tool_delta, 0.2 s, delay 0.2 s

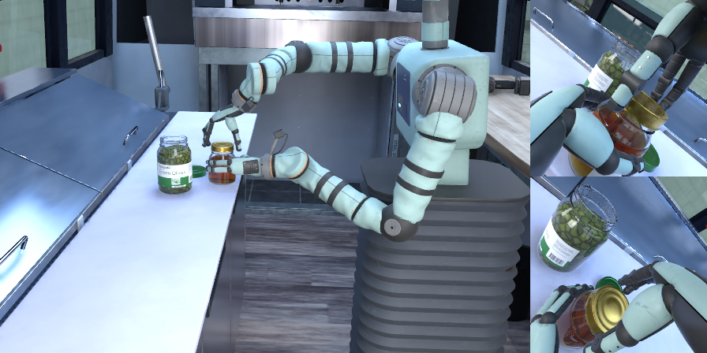R -100 422 1468, 0 100 1, -93 -1 37, 78, tips 13 -5 104, 18 88 105, 3 84 105. L -105 468 1473, -69 14 71, 71 0 70, 57, tips 10 -6 104, 19 -75 105, 5 -76 105. Camera 1434, 1 33 95, 100 -2 0

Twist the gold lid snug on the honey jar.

R501501500500501471499t500500500i500497501m500500500 L499500500500500500485t502466494i499526497m500515498
